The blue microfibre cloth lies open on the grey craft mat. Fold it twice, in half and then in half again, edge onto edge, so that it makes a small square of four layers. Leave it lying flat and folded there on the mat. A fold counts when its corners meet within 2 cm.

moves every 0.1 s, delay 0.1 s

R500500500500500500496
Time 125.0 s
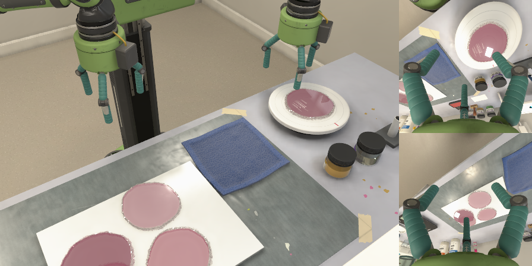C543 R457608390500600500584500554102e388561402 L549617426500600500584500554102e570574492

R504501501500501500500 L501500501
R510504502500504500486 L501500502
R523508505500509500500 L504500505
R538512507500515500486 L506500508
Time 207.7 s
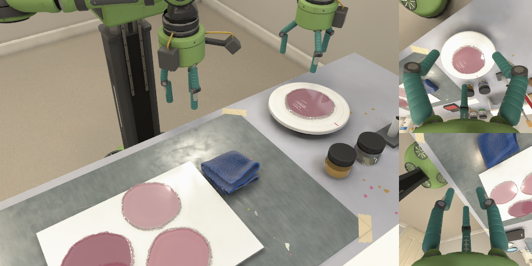C543 R491612399503600500558498419043e420558398 L561617442500600500584500554102e577575509

R543522463501501489500
R549526458501501490494e534519502
R549528457501501490500e538520504
R546529459500500491500
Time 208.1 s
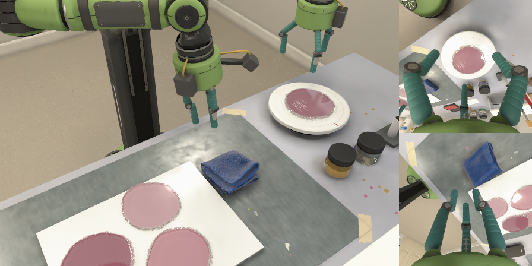C543 R504618388516599502557493418030e426564398 L561617442500600500584500554102e577575509

R537529464500500491500
R528527470500500491500
R519525476500500492500
R512523483499500494500
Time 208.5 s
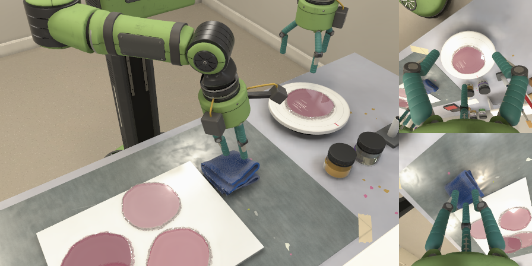C543 R517627376525597504556489418030e437571400 L562617442500600500584500554102e577575509

R506521488499500496500
R503519493
R501517496
R501515498
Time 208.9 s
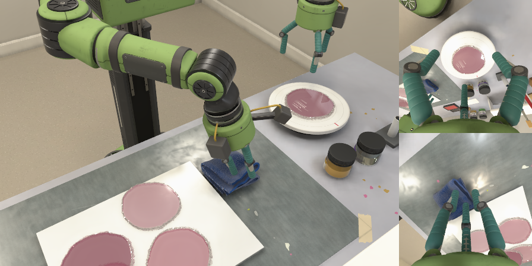C543 R520635371530595503555486418030e440576400 L561617442500600500584500554102e577575509

R500512499
R500508500
R498505500
R497502500
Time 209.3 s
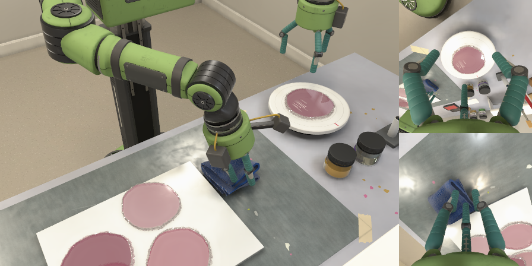C543 R520639371530595503555485418030e440578401 L561617442500600500584500554102e577575509

R495501499
R494500498
R494500497
R495500498
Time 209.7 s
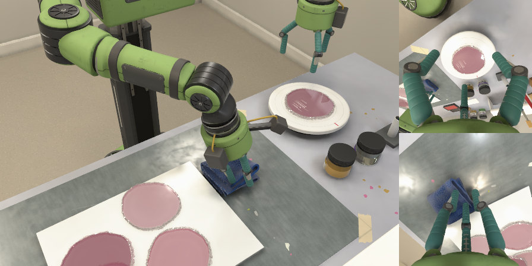C543 R519639371530595503555485418030e439578400 L561617442500600500584500554102e577575509

hold
hold
hold
R501498499
R501494498
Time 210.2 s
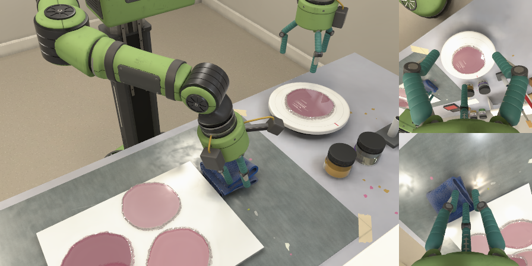C543 R517639370530595503555485418030e438578400 L561617442500600500584500554102e577575509

R502489498
R502484498
R500479502
R496475505500500500504
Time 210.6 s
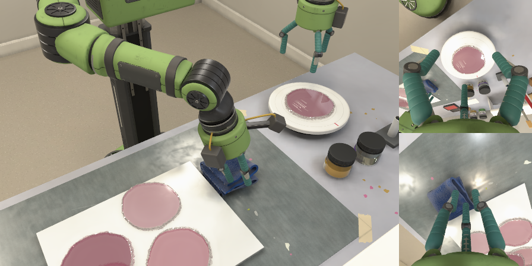C543 R518637370530595503555485418030e439577400 L561617442500600500584500554102e577575509

R489473512
R482473519500500501504
R475473526500500503500
R470473532500500505504
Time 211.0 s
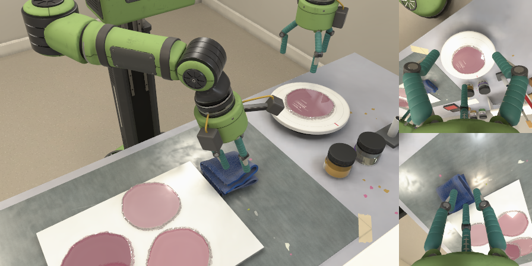C543 R515628373530595503555485418038e433572398 L562617442500600500584500554102e577575509

R466474536500500507500
R463475539500500508504
R462478539499499509500
R463480539499499510504e478480501
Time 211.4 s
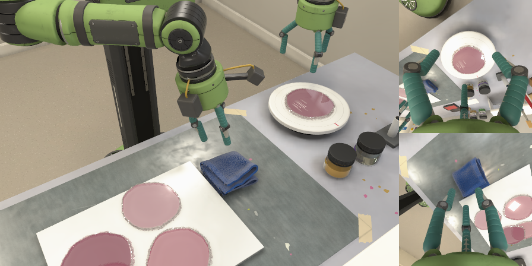C543 R505620384525597502556488418046e423566397 L561617442500600500584500554102e577575509

R466482536499499512500e486478503
R471485532499499513504e495481503
R478489525499499514500e505484503
R485492517499499514500
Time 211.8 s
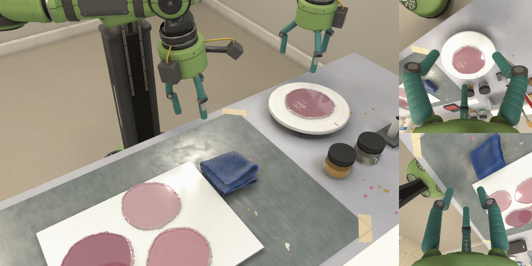C543 R494613396513599500557493418054e417560397 L561617442500600500584500554102e577575509

R491496510500500511500
R496498504500500506500
hold
hold
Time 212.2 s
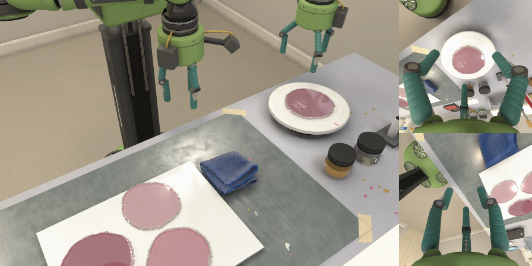C543 R490611400501600500558499419054e420557398 L561617442500600500584500554102e577575509

hold
hold
hold
hold
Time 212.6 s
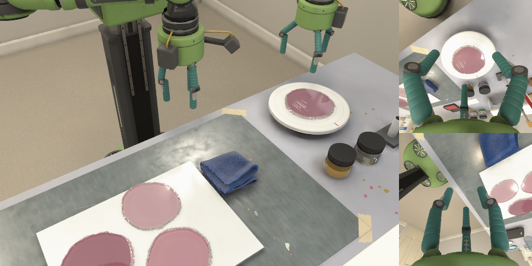C543 R490611400500600500558500419054e420557398 L561617442500600500584500554102e577575509

hold
hold
hold
hold
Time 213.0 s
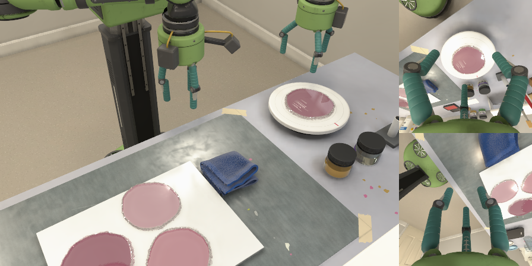C543 R490611400500600500558500419054e420557398 L561617442500600500584500554102e577575509

done
